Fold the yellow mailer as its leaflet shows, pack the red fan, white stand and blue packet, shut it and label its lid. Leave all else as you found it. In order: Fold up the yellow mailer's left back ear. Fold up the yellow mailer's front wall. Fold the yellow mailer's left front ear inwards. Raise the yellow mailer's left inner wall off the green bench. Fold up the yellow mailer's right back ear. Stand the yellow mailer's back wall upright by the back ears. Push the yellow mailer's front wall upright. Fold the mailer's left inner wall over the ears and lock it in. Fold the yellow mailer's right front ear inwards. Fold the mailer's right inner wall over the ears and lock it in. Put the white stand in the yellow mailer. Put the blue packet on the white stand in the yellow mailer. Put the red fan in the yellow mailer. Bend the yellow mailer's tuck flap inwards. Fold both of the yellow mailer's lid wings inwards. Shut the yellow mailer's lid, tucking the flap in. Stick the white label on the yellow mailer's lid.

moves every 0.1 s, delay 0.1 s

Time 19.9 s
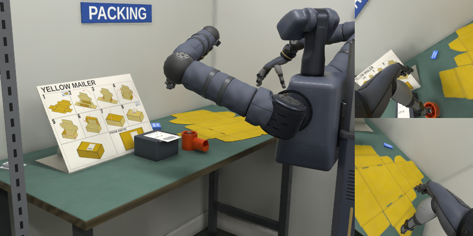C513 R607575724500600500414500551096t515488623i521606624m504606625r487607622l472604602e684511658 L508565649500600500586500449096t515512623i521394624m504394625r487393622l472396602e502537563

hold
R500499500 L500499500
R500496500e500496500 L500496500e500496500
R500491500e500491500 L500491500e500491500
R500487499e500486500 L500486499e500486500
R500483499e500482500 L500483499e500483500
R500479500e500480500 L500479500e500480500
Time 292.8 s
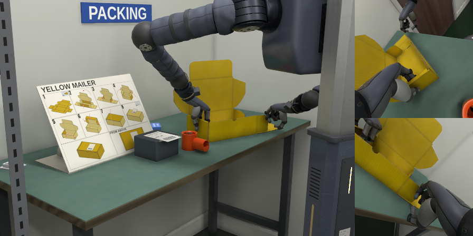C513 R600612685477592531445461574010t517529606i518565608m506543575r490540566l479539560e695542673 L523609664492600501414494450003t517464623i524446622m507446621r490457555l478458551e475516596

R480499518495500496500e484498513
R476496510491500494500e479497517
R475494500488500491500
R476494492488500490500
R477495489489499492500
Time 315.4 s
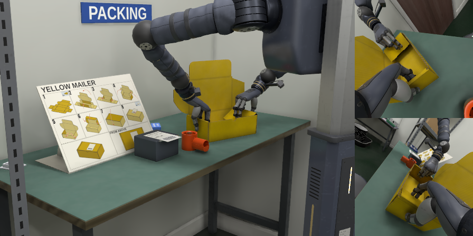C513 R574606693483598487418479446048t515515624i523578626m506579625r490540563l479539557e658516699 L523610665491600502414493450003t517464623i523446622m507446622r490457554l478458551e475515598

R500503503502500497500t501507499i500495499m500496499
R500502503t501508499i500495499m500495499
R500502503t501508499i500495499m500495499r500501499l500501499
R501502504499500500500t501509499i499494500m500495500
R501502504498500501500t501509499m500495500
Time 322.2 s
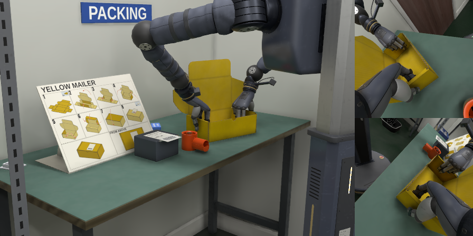C513 R576612694513599511431516429021t515530623i523567625m506564625r490540563l479540556e642508700 L523610665492600502414494450003t517464623i524445623m507446622r490457555l478458551e475515597

Rt501511497i499492498m500491497
Rt501512497r500500499
Rt501513496i499491498m500490496r500500499
Rt501514496i499490498m500489496
Rt502515495m499488495r500500498l500500499
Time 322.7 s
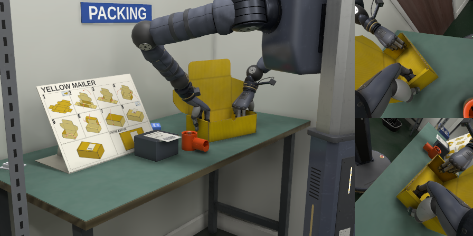C513 R576612694513599511431517430018t515531623i523566625m507563625r490541562l479540555e641507700 L523610665492600502414494450003t517464623i524445623m507446622r490457554l478458551e475515597

Rt502517495i499490497m499488495
Rt502518494i499489497m499488495
Rt502519494m500488495
Rt502521493i499488497m500488495r500500499l501501499
Rt502522492i498488496m500487494
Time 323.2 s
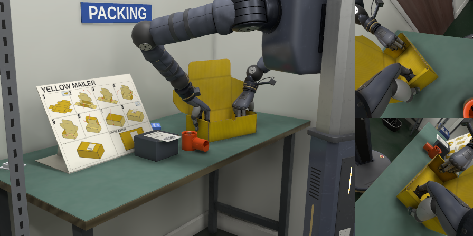C513 R576612694513598511431517430015t516532623i524564625m506561625r490542560l479540554e641507700 L523610665492600502414494450003t517464623i524445623m507446622r490457554l478458551e475515597

Rt502523492i498487496m499486494
Rt502524491m499486494r500500499
Rt502525490i498487495m499486493r500500498
Rt502527489i498486495m499485493l500500499
hold
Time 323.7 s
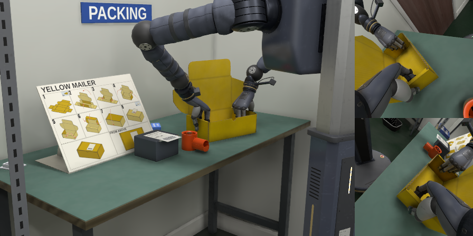C513 R576612694513598511431518430012t516533623i523561624m506559625r490542560l479541554e641507700 L523610665492600502414494450003t517464623i524445623m507446622r490457554l478458551e475515597

Rt502529488m499485493
hold
R499502502t503531486i498486495m499484492r500500498
R500503502501500497500e500502499
R500504502502500495500t503532485i498485495m499483491e495501499
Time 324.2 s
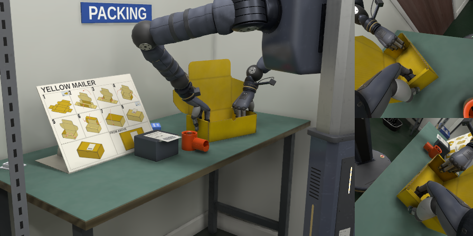C513 R577612694516598513432521430009t516535623i522560624m507558625r490543559l479541553e641508700 L523610665491600502414493450003t517464623i524445623m507446622r490457555l478458551e475515597

R500505502503500495500e493498499
R501505501503500495500t503531485i499486494m497483490l500501499e492498499
R501503501503500494500e492498499
R501503502503500494500t503531484i498486494m496482490r500500499
R502503502504500494500t504532483i498485493e492498499
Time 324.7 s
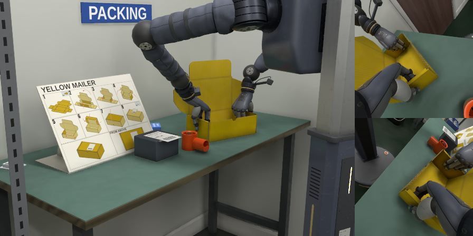C513 R577613695524595518434529431005t516537623i523559624m505556624r490543557l478542552e636506700 L523610665491600502414493450003t517464623i524445623m507446622r490457555l478458551e475515597

R502503503503500494500
R503503503502500496500t503533482i498484493m499481489r500500499l500500499
Rt503535481
hold
hold
R500503501500500501500t501524489i498489496m500487493e505505501
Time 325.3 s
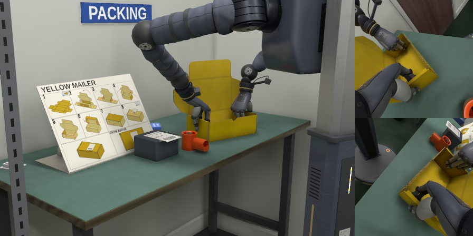C513 R577613695527594520434533432006t516537623i524559624m505556624r490543556l478542551e635506699 L523610665491600502414493450003t517464623i524445623m507446622r490457555l478458551e475515597

R497501499499500505500t500506498i500497499m500497499e513507502
R495497498496503508500t500499500i500501500m500501500e522511502
R494492499492506510500t500498500i500503500m500504500
R495489500489507512500t500499499i500504500m500505500
R497487502488507514500t500498499i500506500m500507500r500500501l500500501 L498514495
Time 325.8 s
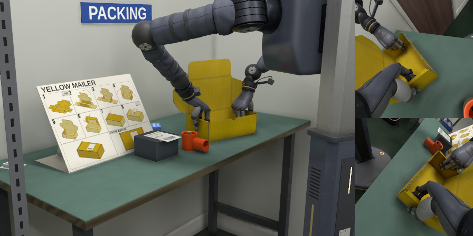C513 R576611694515598511427518434016t516529624i524561624m505559624r490543556l478542551e647512700 L523610665492600501414493450003t517464623i524445623m507446622r490457554l478458551e475515597

R499489505488507514500t499498499i500509501m501508501r500497504l500499504
R502491507488507515500t499500499m501507501r500498505l500499503
R503496506490507514500t498502500i500505501m501505501r500496507l501498505
R502500505492506512500r500498507l501500503
R500501503495503507500t500504500i500499500m500499500r500499504l501499504
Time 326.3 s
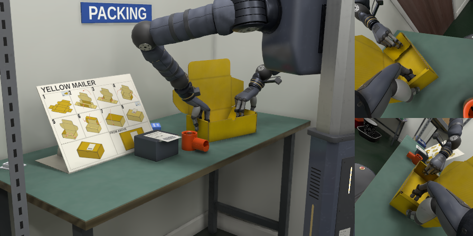C513 R575606694489599491419486443033t515523624i524572625m506571625r490540564l478540556e663522697 L523610665492600501414493450003t517464623i524445623m507446622r490457555l478458551e475515597

Rt501513497i499494499m500492498r500501499l501500501
R498502501499501500500t502522494i499489498m500488496r500500497l500500498
Rt502522494m500489496r500500497l500500497
Rt502518495m500494498r500500497l500500498
Rt501513496m500498500r500500497l501501498
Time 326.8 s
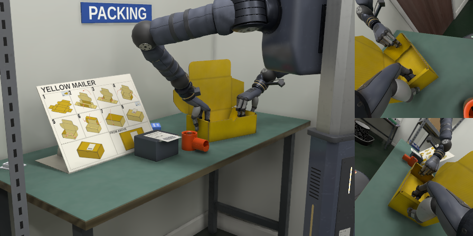C513 R576606695485598488418481446017t516530623i523562624m506562623r490540563l479540556e665523696 L523610665491600501414493450003t517464623i524445623m507446622r490457555l478458551e475515597

R497502499t503525491i499493498m499493498r500500497l501501498
R498502500t505538481i498486495m499486494r500500497l500501498
R498503500t505538480i498487495r500501497l500500498
R498503500t505539479i499487495m499487494l500501498
Ri499487495m499487494r500501498
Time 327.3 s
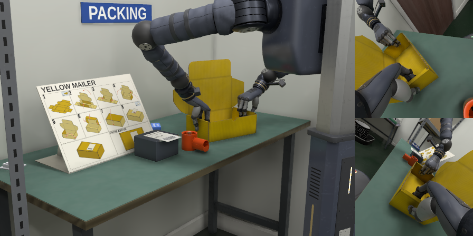C513 R577606695485598489418481445007t516536622i522557623m506557622r490542558l479541553e665524696 L523610665491600501414493450003t517464623i524446623m507446622r490457555l478458551e475515597

R497503500r500501498l500501499
R497506499m501486493
R497508499t505536480
R497511499499500499500i498487494
R497514499500500498500
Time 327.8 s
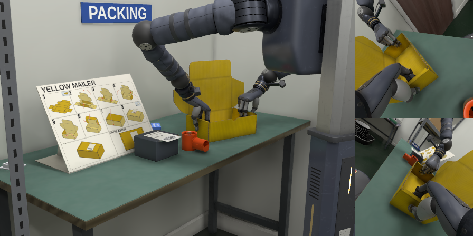C513 R577607696485598489419481445004t516537622i523556623m507556622r490544557l478542551e665524696 L523610665491600501414493450003t517464623i524445623m507446622r490456555l478458551e475515597

R498517499500500497500
R498520498500500496500
R498522498500500495500
R498525498500501494500
R498527498500501494500
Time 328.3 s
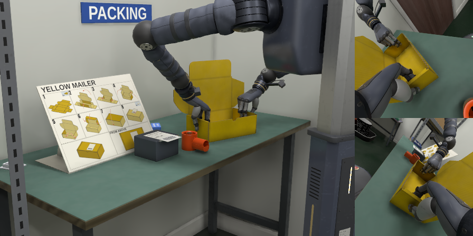C513 R577607696488599494418487444003t517537622i523555622m507555622r490544556l478542551e663522697 L523610665491600501414493450003t517464623i524445623m507446622r490456555l478458551e475515598

R498529498500500493500
R498530498500500492500
R499531498500500492500
R499531498500500493500
R497503504499500500500 L497503504499500499500
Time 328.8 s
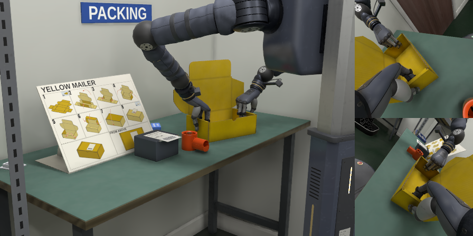C513 R576609696496600500417497444003t517537622i523555622m507555621r490543554l478542551e658518699 L523610664491600502414493450003t516464623i524445623m507446622r490456555l478458551e475516597

hold
L497504503
hold
L500504499500500500500
R500504499t502524489i498492497m498491496 L501504500t502473487i498509496m499508495
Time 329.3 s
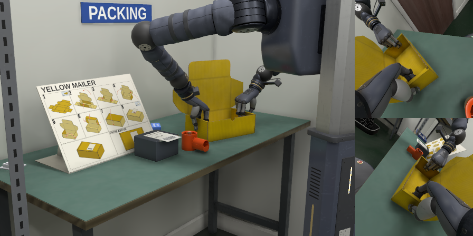C513 R575608697495600500418496443003t517538622i523556622m507556622r490543556l478542551e659518699 L522609665491600501414493450003t517463623i524445623m507446622r490457555l478458551e475515597

Rt500506498i500498499m500498499 Lt500493498i499502499m500502499
Rt500499500i500501500m501501500 Lt500501500i500499500m500499500
Rt500498500i501502500m501502500 Lt500502499i500498500m500497500
R500504499t500497500i500503500m500503500 L500504500t500502499i501496500m500496500
Rt500494500i500506501m500506501r500500501l500500501 Lt500505500i501494501m500494501r500500501l500500501
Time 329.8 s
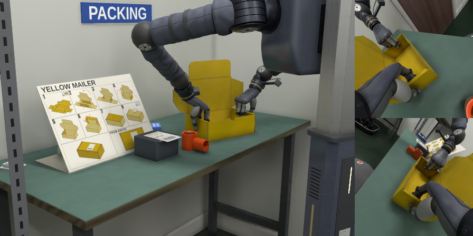C513 R575608697495600499418496444009t517534623i523558623m508558622r490543555l478542551e660518698 L522610666491600501414493450009t517467623i524443623m507444622r490457555l478458551e475515598

R500504499t499489501i500509502m500509502r500498505l501498503 Lt499511501i500489502m500490502r500501504l501502503
Rt499491501m499508502l501497504 L499503499t499509501m500490503r500502509l501503504
R500504499t499495501i500505501m499506501r500498510l500499504 Lt499505501l501501504
Rm499503501r499499510l500500503 Lt499500500i500498500m499497501r500501508l501500502
Ri500502501l500500503 Li500498500r500502510l501500502
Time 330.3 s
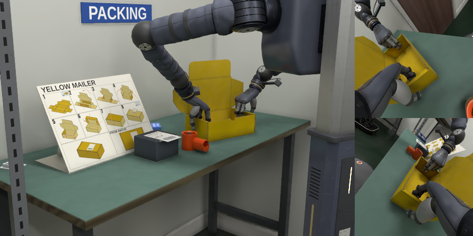C513 R575608697495600500417495444030t516524624i523568625m506569625r490540562l478540556e660518698 L523609666491600502414493450031t515477624i524432625m507431625r490459560l478460556e475515597

R500505500r499500508 L499505499m500499500r500502510l500500502
R500504500r500500509l500500502 L499504499m500499500r500501511
R500501500r500501509l501500501 L499503499r500499510l500500502
R499497499r500502508l501500501 L499498499r500497509l501501502
R499487500r500502506 L499488500r500496509
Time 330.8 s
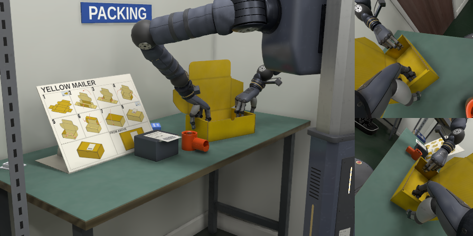C513 R575607697495600499417495444031t516524624i523570626m506570625r490539569l479540559e660517699 L523608665491600502414493450031t515476624i524430625m506430625r490462567l478460558e474514597

R499474500r500502503 L499476500e496486496
R500461500r500501498 L500462500r500500497e494478493
R501457499r500500496 L501457499r500501494e494476492
R501464500r500500496 L500464499r500501494
R500477501 L500477500r500500496
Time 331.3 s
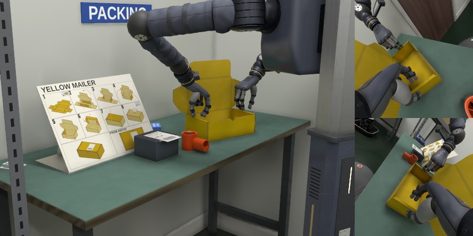C513 R575590697495600499417496444031t515524624i523570626m506570625r490541570l479540559e664505700 L522591665491600501414493450031t515476624i524430625m506430625r490460569l479461559e471504593

R499490501r500500498 L500490501
Rr500500498
R500500500
Rr500499499
Rr500499499
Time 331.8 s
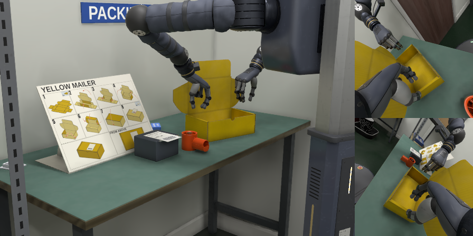C513 R575586697496600499417496444031t515524624i523570626m506570625r490541567l479540559e664503700 L522587665491600501414493450031t515476624i524430625m506430625r490460567l479461559e471503592

hold
R501500499 L500500499
L500500498
R501499499
hold
